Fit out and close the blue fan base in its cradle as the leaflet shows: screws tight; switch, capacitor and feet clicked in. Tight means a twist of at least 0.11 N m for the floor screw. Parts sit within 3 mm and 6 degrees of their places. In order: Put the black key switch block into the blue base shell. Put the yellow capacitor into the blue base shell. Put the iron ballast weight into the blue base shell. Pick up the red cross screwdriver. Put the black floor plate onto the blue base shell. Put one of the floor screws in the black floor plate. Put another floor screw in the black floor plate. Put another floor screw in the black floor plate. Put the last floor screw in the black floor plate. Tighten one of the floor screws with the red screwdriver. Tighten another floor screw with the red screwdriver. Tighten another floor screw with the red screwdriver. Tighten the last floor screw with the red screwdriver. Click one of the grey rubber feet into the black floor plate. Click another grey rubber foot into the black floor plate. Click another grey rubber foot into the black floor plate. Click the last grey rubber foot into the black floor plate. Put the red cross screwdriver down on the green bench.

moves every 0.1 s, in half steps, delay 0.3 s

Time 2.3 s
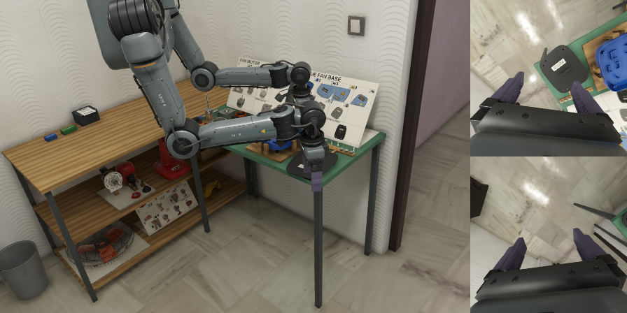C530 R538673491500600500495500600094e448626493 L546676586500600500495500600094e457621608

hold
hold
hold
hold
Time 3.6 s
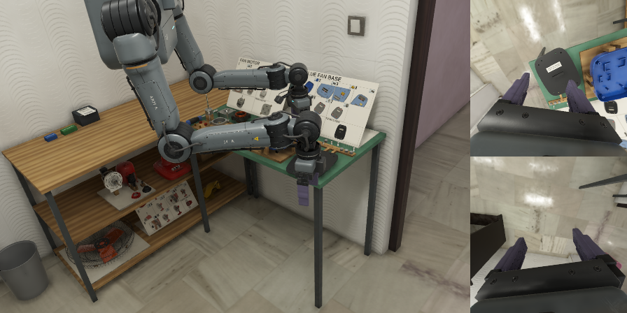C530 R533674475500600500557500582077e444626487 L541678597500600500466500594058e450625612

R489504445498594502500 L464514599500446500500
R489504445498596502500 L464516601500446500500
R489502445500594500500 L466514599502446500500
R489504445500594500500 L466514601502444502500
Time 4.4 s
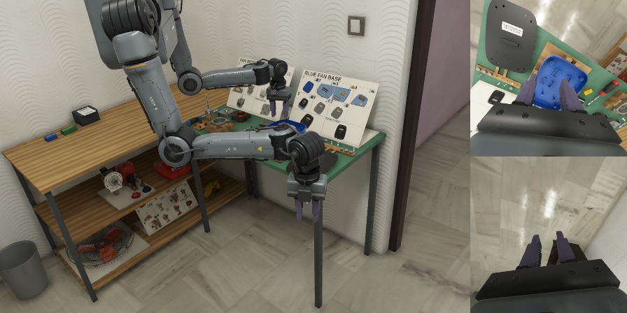C530 R528675452500600500592500460032e447625479 L526684639500600500409500541046e439627619

R497502488500524500500 L466514601502444500500
L464514599500444500500
R500500498500500502500 L464514599500446500500
L466514599502446500500
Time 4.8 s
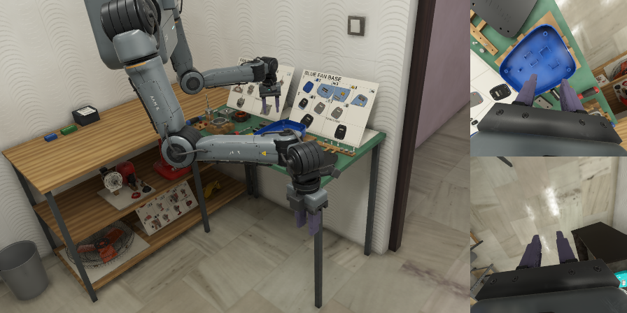C530 R527676443500600500559500419032e450623476 L518688663500600500400500494046e441627621

R500500500500500500500 L468512597502446500500
L469512591502450500500
L473510572500462500500
L481508550500472500500
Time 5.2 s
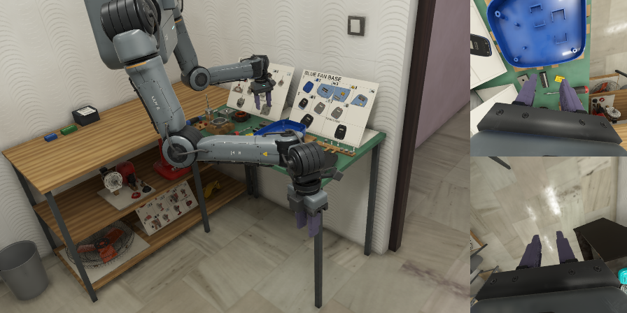C530 R527676442500600500558500418032e450623476 L510691685500600500411500454046e448625626

L491504525
L499500508502496500500
L500500500
hold
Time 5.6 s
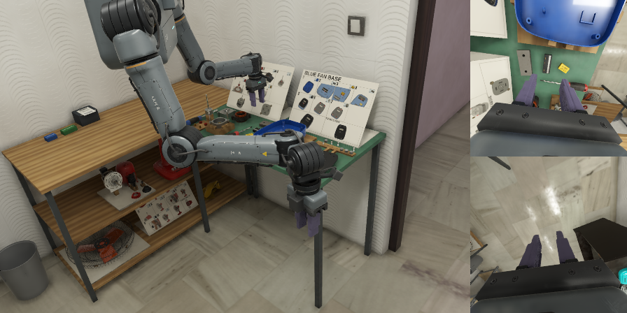C530 R527676442500600500558500418032e450623476 L505693699500600499426500433046e452623631

hold
R500508500e500508500 L500508498e498508502
R500520500e500520500 L500522498e498522502
R500534500e500534500 L500536500e498534502
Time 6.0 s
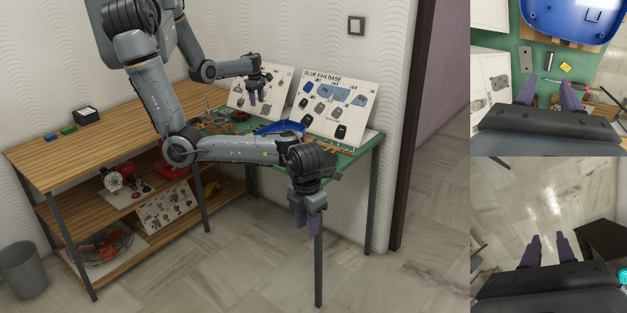C530 R527676442500600500558500418032e450623476 L505693700500600500427500431046e452623631

R500546500e502540504 L500544500e502540502
R500552500e503542508 L500550500e504540500
R500546500e502540504 L500546500500500500500e504540500
R500538500e500540500 L500540500e500540502
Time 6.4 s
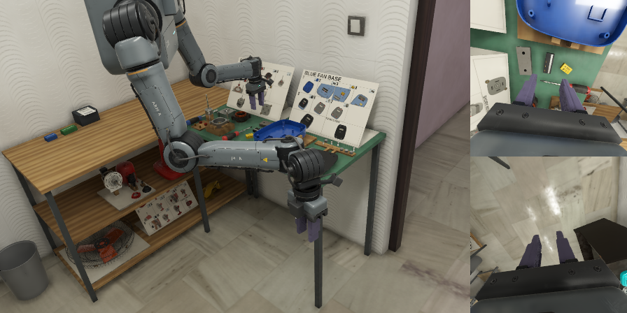C530 R527682442500600500558500418032e450627476 L505700700500600500427500432046e452627631

R500538500e498540498 L500538500e498540502
R500542500e500540500 L500542500e500540500
R500540500e500540500 L500540500e500540500
R502538500e500540500 L500538500e500540500
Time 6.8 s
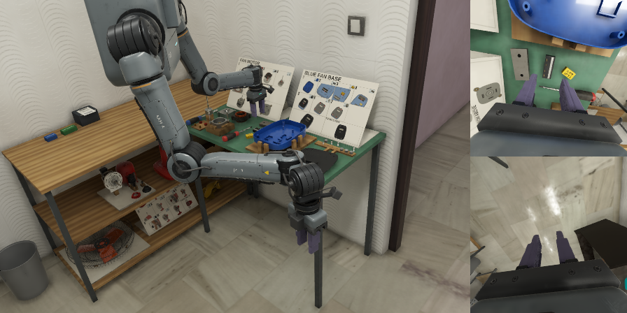C530 R527693442500600500558500418032e451639477 L505710700500600500427500432046e453638631

R500538500e500540500 L500540500e500540500
R500538502e500540498 L500540500e500540500
R500534500e499540494 L500532500e498540502
R500524500e495536489 L500522500e494538501
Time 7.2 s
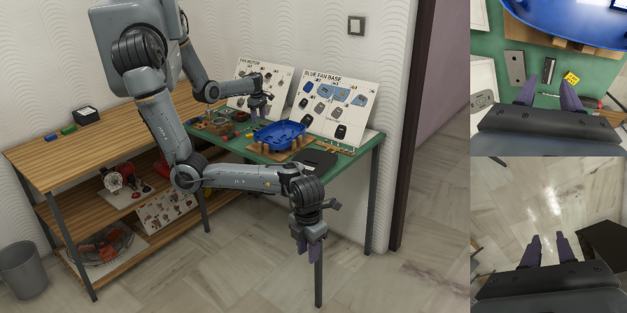C530 R527702442500600500558500418032e451647477 L505720700500600500427500432046e453647631

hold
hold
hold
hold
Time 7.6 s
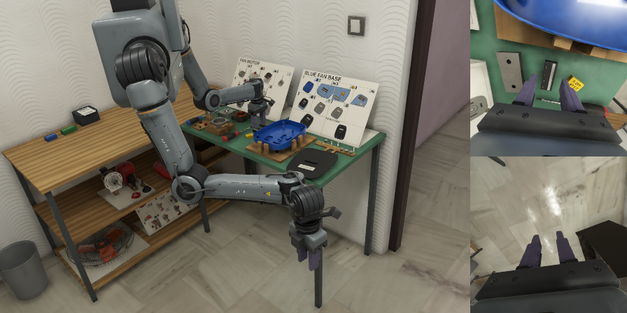C530 R527707442500600500558500418032e450654476 L505725700500600500427500431046e452653631

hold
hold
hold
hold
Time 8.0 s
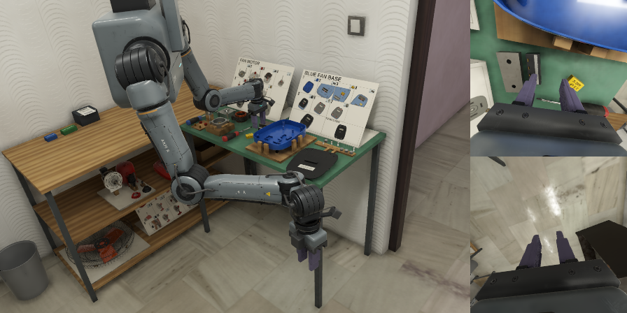C530 R527707442500600500558500418032e450654476 L505724700500600500427500432046e452654631

L521498512500486500492
L540498524500474500500
L540496524500474500500
L525500515500482500500
R498500498 L510504505
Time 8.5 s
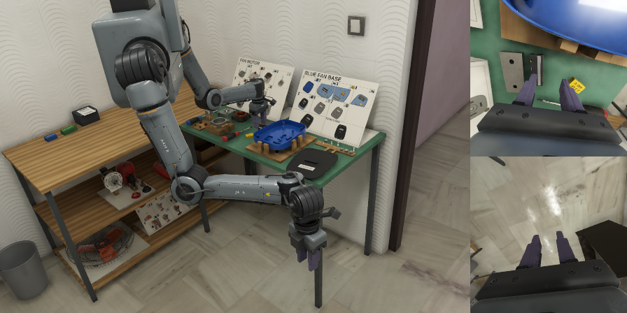C530 R526707442500600500558500418032e450654476 L509724702500600500434500425041e457652634

hold
L500500500500500500500
L500500500
hold
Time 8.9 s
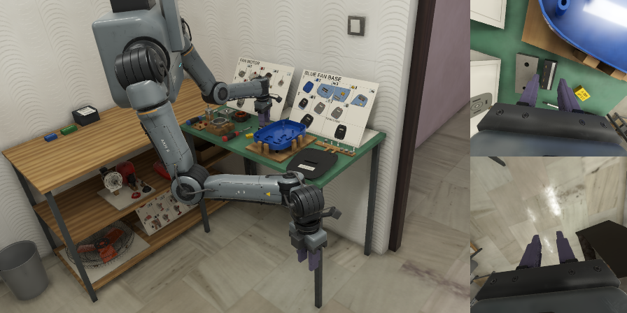C530 R527707442500600500558500418032e450654476 L513724704500600500440500420038e461649637

hold
hold
hold
hold
L500500500500500500496
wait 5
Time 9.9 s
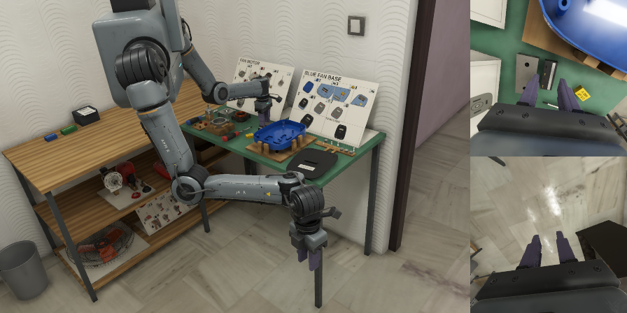C530 R527707442500600500558500418032e450654476 L513724704500600500440500420036e461649637

L500504500
L500508500
L500510498
L498512498
L498512500
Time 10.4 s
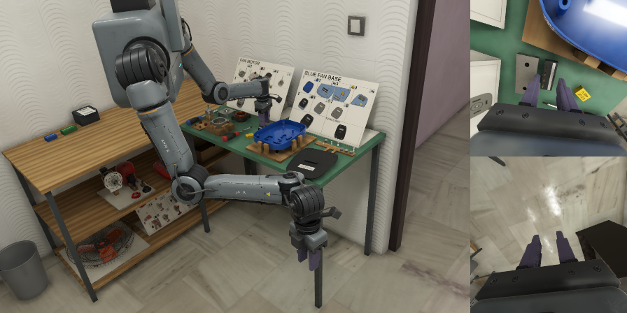C530 R527707442500600500558500418032e450654476 L513725704500600500440500420034e461649637

L500510500502502500500
L500510500
L498512500
L498512500
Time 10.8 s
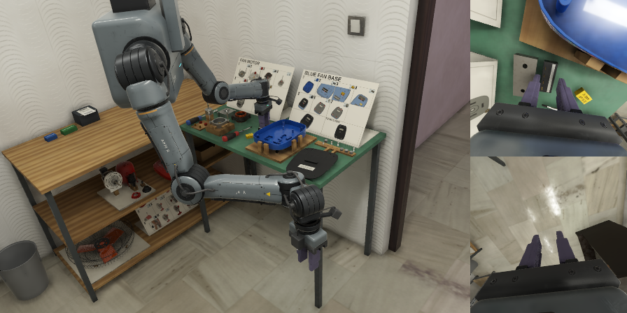C530 R527707442500600500558500418032e450654476 L513728704500600500440500420034e462649636

L500510500
L500512500
L500512502
L500510502
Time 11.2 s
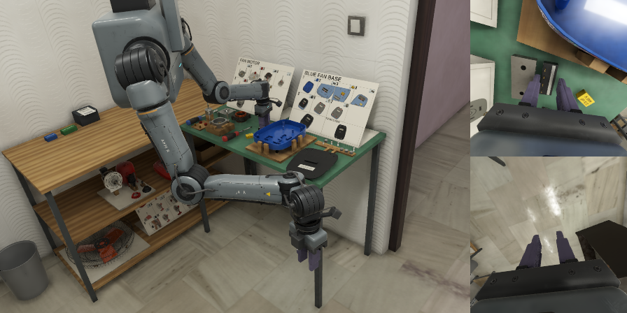C530 R527707442500600500558500418032e450654476 L512730704500600500440500420034e463649636

L500510500
L500512500
L500508500
hold
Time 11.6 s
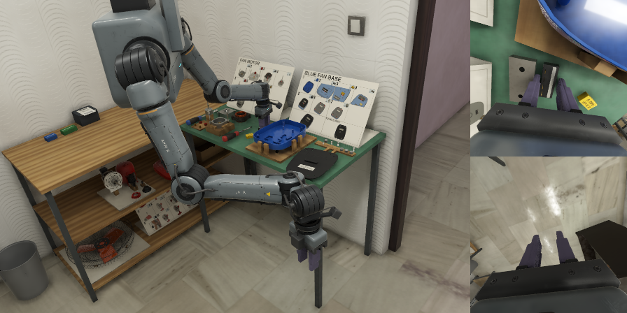C530 R527707442500600500558500418032e450654476 L512733704500600500440500420034e463648637

L500500500500500500466
hold
hold
hold
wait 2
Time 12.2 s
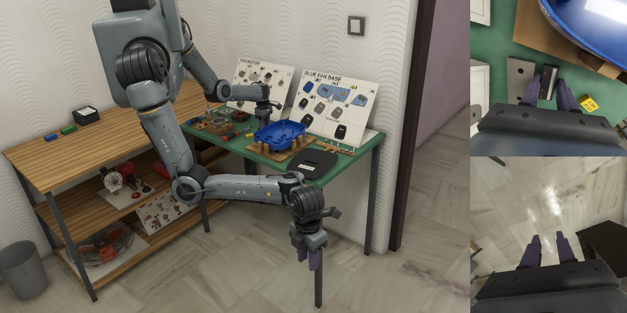C530 R527707442500600500558500418032e450654476 L512734704500600500440500420034e464648637

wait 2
L500474500
L500444500
L500418498
L501408492
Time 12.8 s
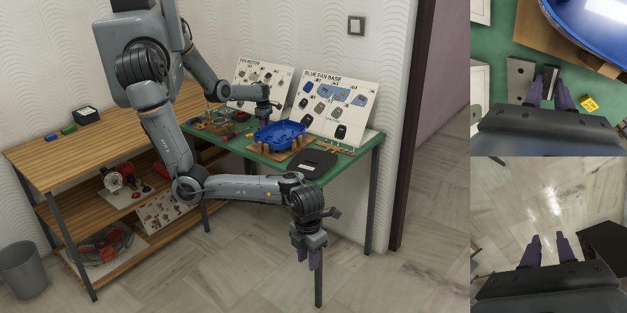C530 R527707442500600500558500418032e450654476 L512733704500600500440500420027e463648637

L506418464498504500500
L511442431498508500500
L511472405498510502500
L513492393498510502500
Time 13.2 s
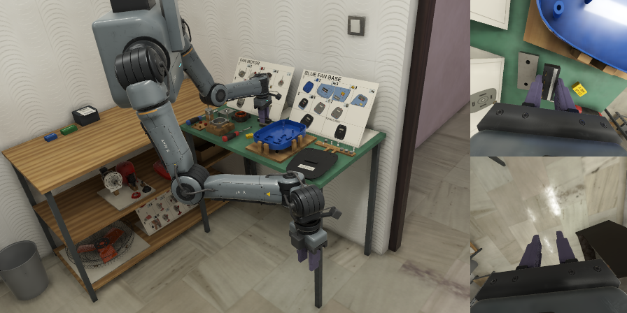C530 R527707442500600500558500418032e450654476 L513715702500600501440501420027e455652637

L515500391498510500500
L515500393498510500500
L514500395500510500500
L514502401500510500500
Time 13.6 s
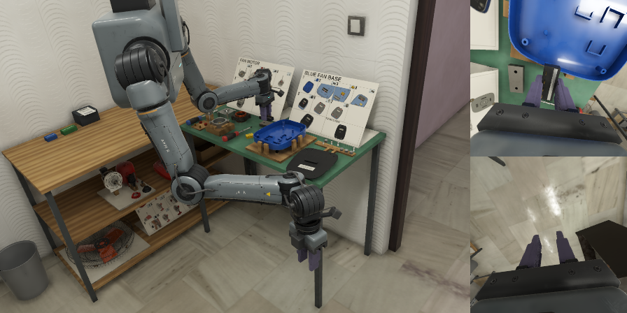C530 R527707442500600500558500418032e450654476 L515709682500600500434500425027e445655632

L510506419498508500500
L508508440498504500500
L505518468
L503526488500502500500
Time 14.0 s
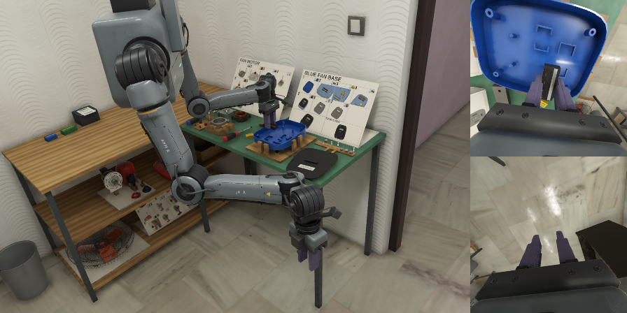C530 R527707442500600500558500418032e450654476 L518710660500600500428500430027e440657628

L500518496
hold
hold
hold
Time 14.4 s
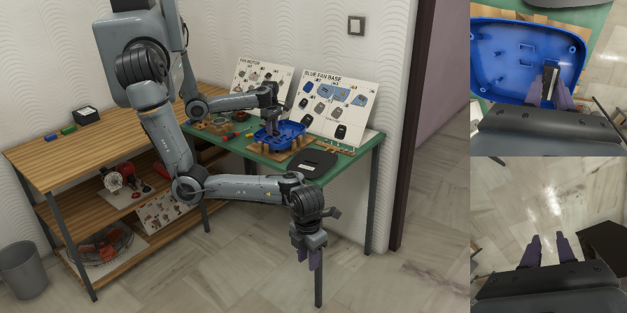C530 R527707442500600500558500418032e450654476 L519713653500600500427500431027e440657625

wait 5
L500502502
L500508502
L500510500
L500510500500498500500
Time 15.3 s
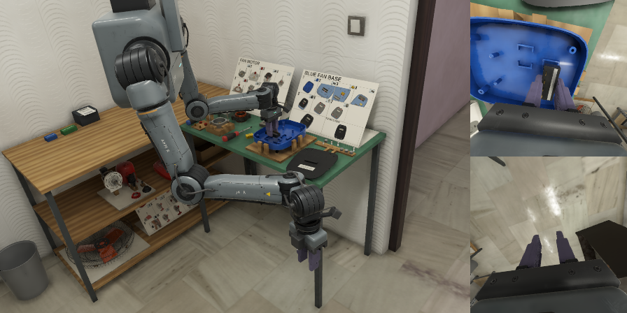C530 R527707442500600500558500418032e450654476 L519714653500600500427500431027e440657624

L500510502
L502512502
L502512500
L500510500
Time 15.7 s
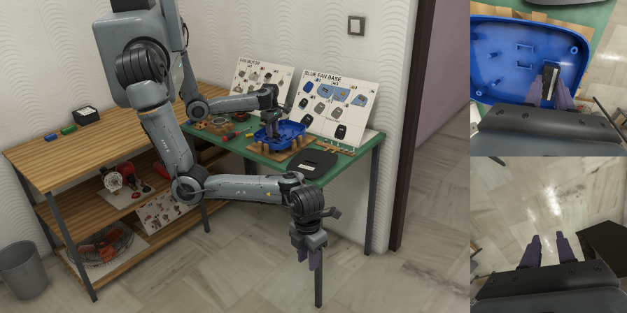C530 R527707442500600500558500418032e450654476 L519716654500600500428500431027e441657622

L500510500
L500512500
L500510500
L498500500
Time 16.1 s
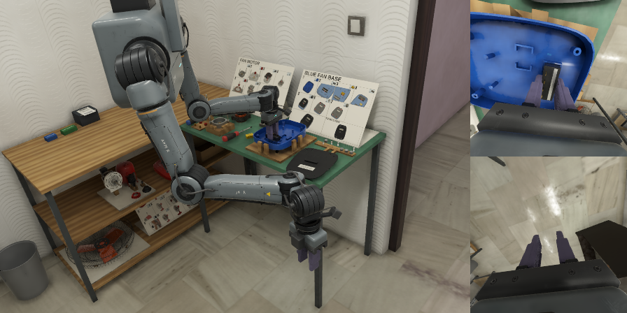C530 R527707442500600500558500418032e450654476 L519719654500600500428500431027e443657620

hold
hold
hold
hold
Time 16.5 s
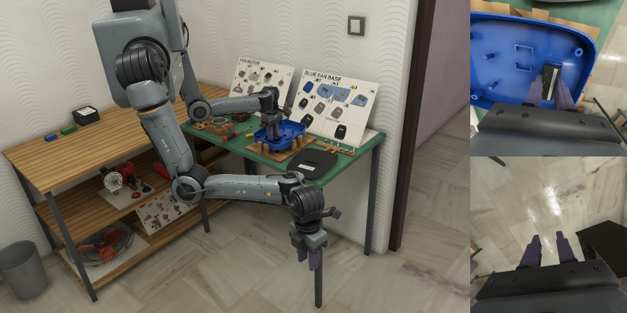C530 R527707442500600500558500418032e450654476 L519719654500600500428500431027e442657620

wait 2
L498502498
L498502496500498500500
L500502496
hold
L502500500
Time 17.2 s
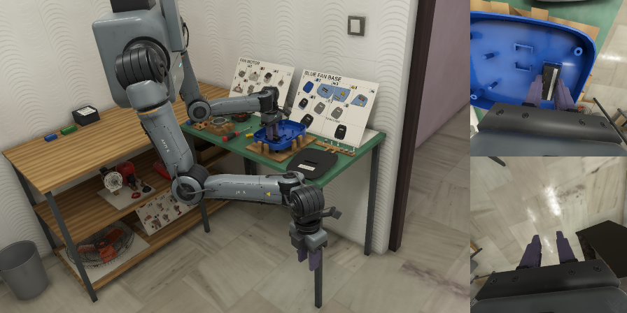C530 R527707442500600500558500418032e450654476 L519719654500600500428500431027e442657619

L502500502
hold
L500500502
L498500502
L498500500
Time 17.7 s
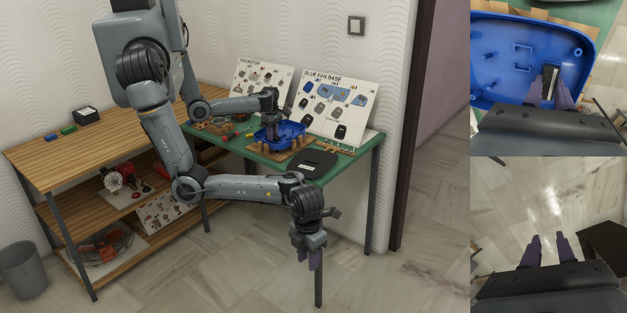C530 R527707442500600500558500418032e450654476 L519720654500600500428500430027e443657619

hold
L498500498
L500500500
L500502500
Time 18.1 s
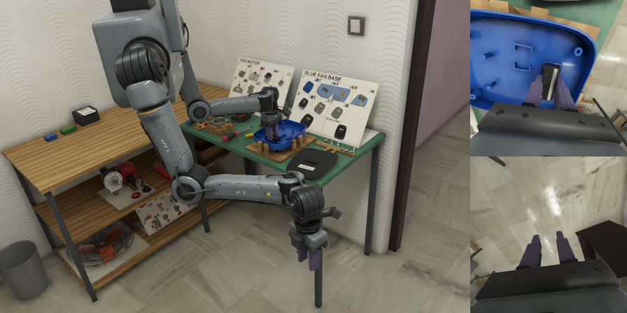C530 R527707442500600500558500418032e450654476 L519720654500600500428500430027e442657619

L500504500
L500504500
hold
hold
hold
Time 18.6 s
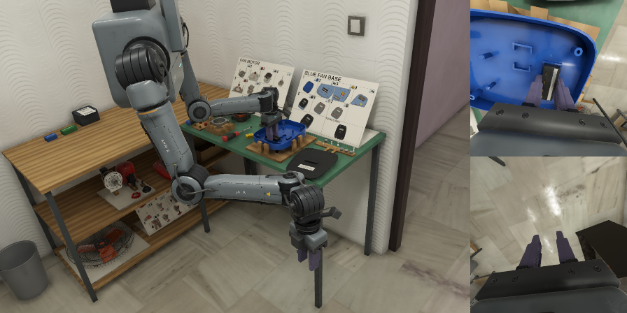C530 R527707442500600500558500418032e450654476 L519720654500600500428500430027e443657619

L500504500
L500508498
L502510498
L500510500
hold
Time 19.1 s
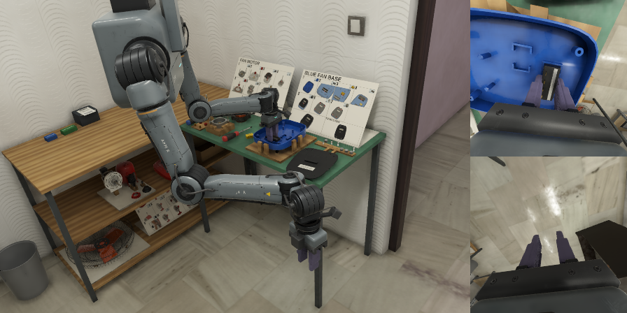C530 R527707442500600500558500418032e450654476 L519721654500600500428500430027e443657618

hold
L500504500
L500500498
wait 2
L500500500498500500515
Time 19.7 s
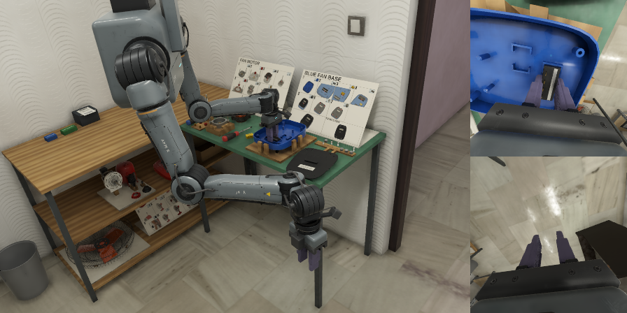C530 R527707442500600500558500418032e450654476 L519721654500600500428500430027e443657618

L500500500498500500513
hold
hold
hold
L500498498500500500500
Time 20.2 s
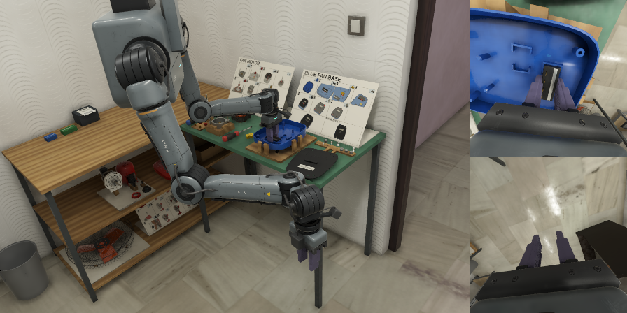C530 R527707442500600500558500418032e450654476 L519721654500600500428500430027e443657618

L500494500
L500472502500502500500
L497450506500510500500
L479450528500542500500
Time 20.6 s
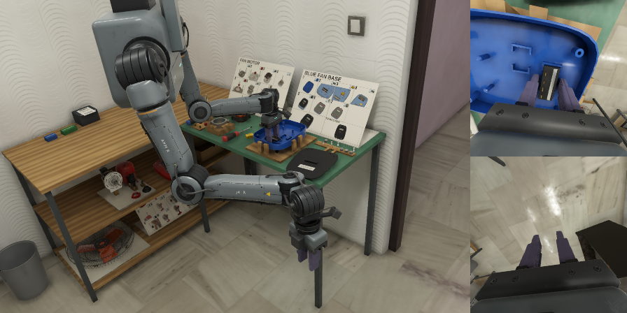C530 R527707442500600500558500418032e450654476 L519721654500600500428500430040e443657618

L461464548500578500500
L452482560500598502500
L452496564500604502500
L451500566498604500500
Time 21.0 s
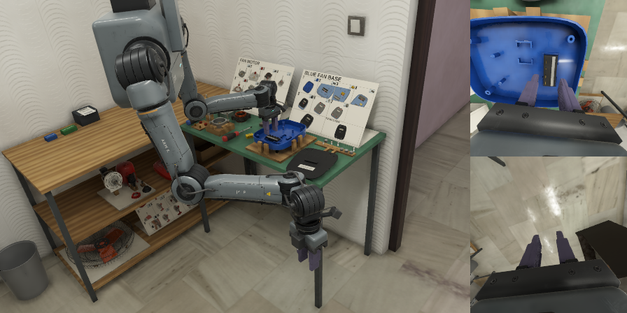C530 R527707442500600500558500418032e450654476 L515711659500600500410500456040e436658626

L451500566500604500500
L451502566500606500500
L451502566500606500500
L452506564500606500500
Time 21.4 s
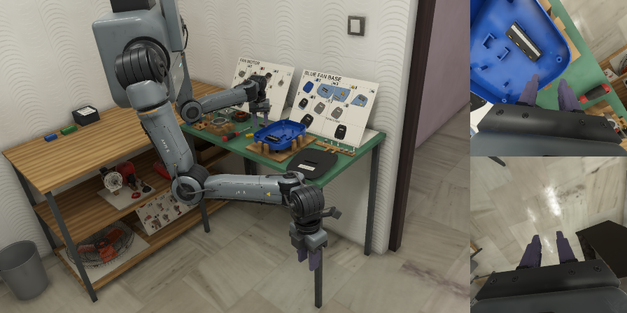C530 R527707442500600500558500418032e450654476 L504710673500600500406500533040e431658622

L454516560502600500500
L468540539502566500500
L486562519500530500500
L498558504
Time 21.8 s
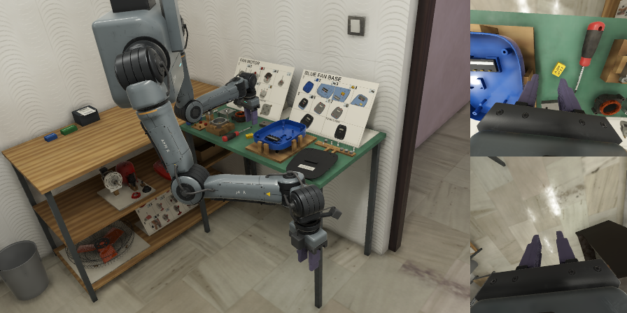C530 R527707442500600500558500418032e450654476 L493712687500600500458500591040e433658620

L500538500
L500518500502500500500
hold
hold
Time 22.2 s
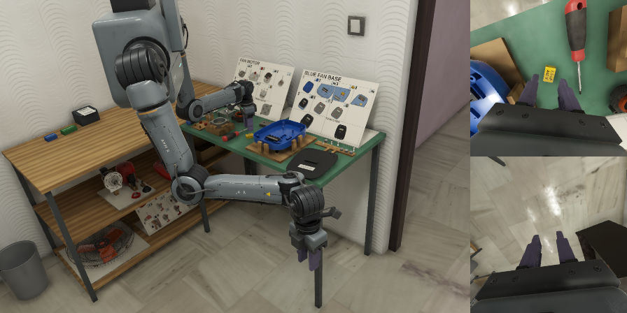C530 R527707442500600500558500418032e450654476 L492723690500600500470500595040e434658621

hold
L500500500
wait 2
L500518502
L500536502498498500500
L498536500
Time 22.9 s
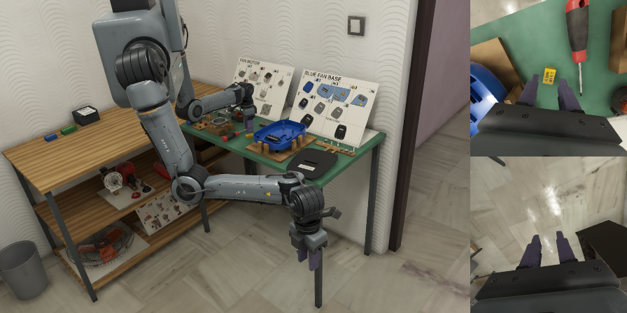C530 R527707442500600500558500418032e450654476 L492724690500600500470499595040e433658621

L500528500
L500516500
hold
hold
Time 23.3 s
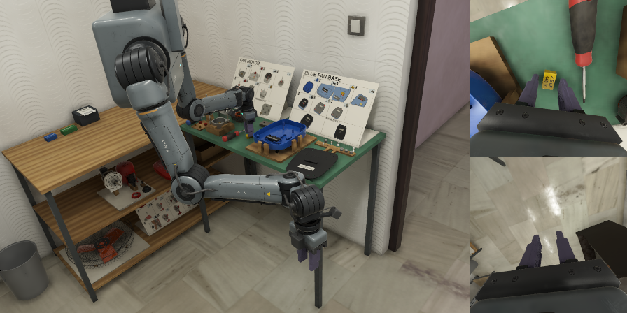C530 R527707442500600500558500418032e450654476 L491731690500600499469500595040e434658622

L498500500500500500460
hold
hold
hold
hold
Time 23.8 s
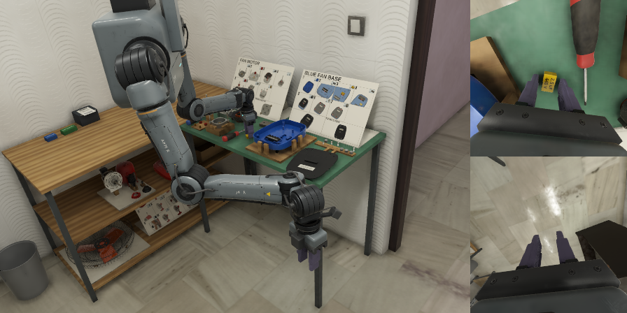C530 R527707442500600500558500418032e450654476 L491732690500600500469500595040e435658622

hold
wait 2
L500474500
L502444500
L504420498500504500500
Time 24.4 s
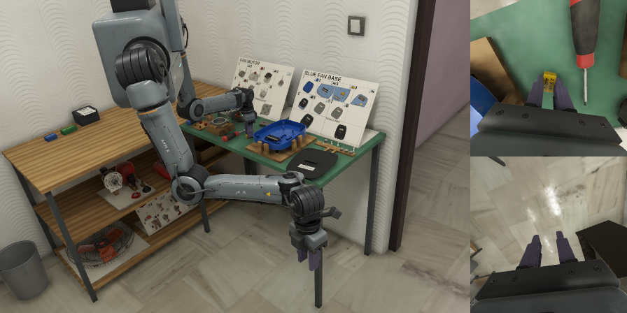C530 R527707442500600500558500418032e450654476 L491732690500600500469500595023e434658622

L513410491500510500500
L537426472500526500500
L563452452500544500500
L578476439500556500500
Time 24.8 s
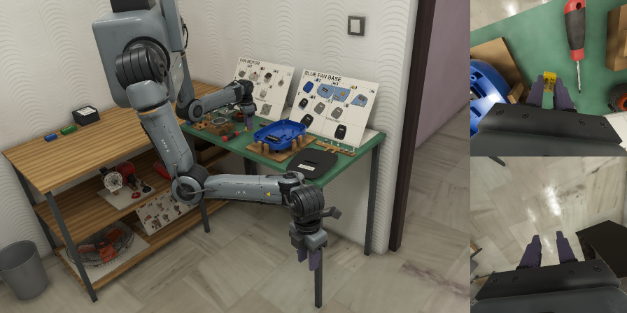C530 R527707442500600500558500418032e450654476 L492716689500600500473500596023e433658620

L583492436500562500500
L585500436498562500500
L585500436498562500500
L585500434500562498500
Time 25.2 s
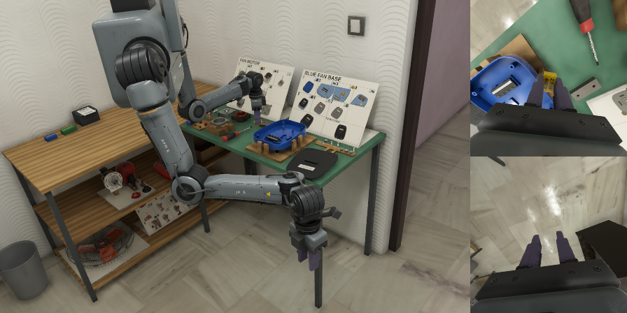C530 R527707442500600500558500418032e450654476 L508710677500600501512499599023e437658621

L583500436500560498500
L572500445498552500500
L559502456498542500500
L535514473500526498500
